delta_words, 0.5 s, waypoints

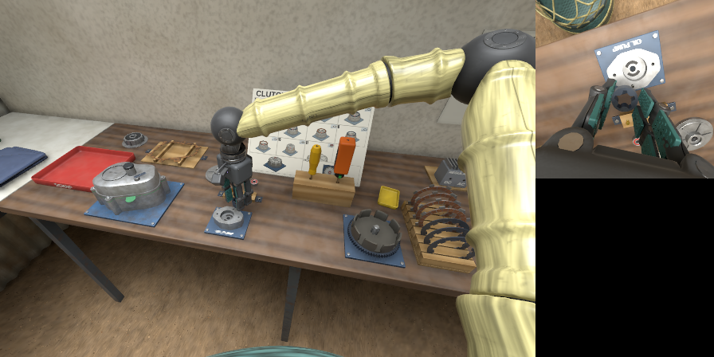R -86 489 479, -1 100 1, -72 -1 69, 38. Base. Camera 571, 0 65 76, 100 0 0

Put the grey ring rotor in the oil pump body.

R left 23 down 7 near 20 tipaway 0 close 9 B500500500
